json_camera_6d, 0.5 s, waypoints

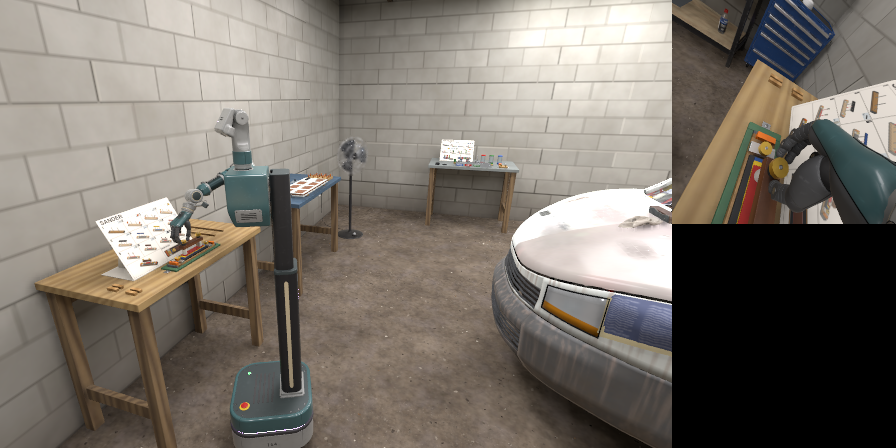R -746 78 1763, 0 95 33, -51 28 -81, 30, tips 15 25 124, 23 70 125, 6 69 125, -10 40 65, -21 40 58. Base. Camera 768, 0 -94 -33
{"arm": {"position": [-0.746, 0.078, 1.763], "rotation": [0.858, 0.164, -0.487, -0.513, 0.283, -0.810], "gripper": 0.030, "thumb": [0.015, 0.025, 0.124], "index": [0.023, 0.070, 0.125], "middle": [0.006, 0.069, 0.125], "ring": [-0.010, 0.040, 0.065], "little": [-0.021, 0.040, 0.058]}, "base": [0.000, 0.000, 0.000]}

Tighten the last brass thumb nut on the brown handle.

{"arm": {"position": [-0.748, 0.078, 1.761], "rotation": [0.937, -0.119, 0.329, 0.350, 0.307, -0.885], "gripper": 0.029, "thumb": [0.015, 0.025, 0.124], "index": [0.023, 0.070, 0.125], "middle": [0.006, 0.069, 0.125], "ring": [-0.010, 0.040, 0.065], "little": [-0.021, 0.040, 0.058]}, "base": [0.000, 0.000, 0.000]}
